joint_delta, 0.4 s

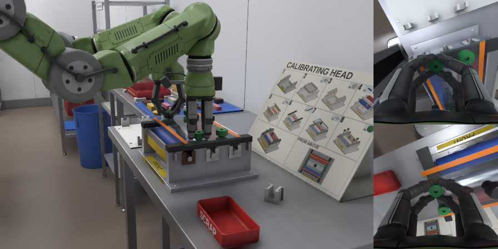R joints -11 -14 49 78 119 150 57, 455 -124 115, 0 0 -100, 31 95 0, 1, tips 19 -8 146, 18 9 146, -18 9 145, -18 -9 146. L joints -15 -17 59 68 124 142 -59, 457 96 116, -1 0 -100, 95 -32 0, 1, tips 19 9 145, 18 -8 146, -18 -8 145, -18 8 145. Torso joints 836. Base. Camera 98 -925 381, 36 89 -27, 93 -38 0

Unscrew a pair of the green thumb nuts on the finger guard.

R501453591430552437026499t500501500i500496499m500498500r500502499 L500547400584451564980499t499494498i500509496m500508496r500491496 B500500500
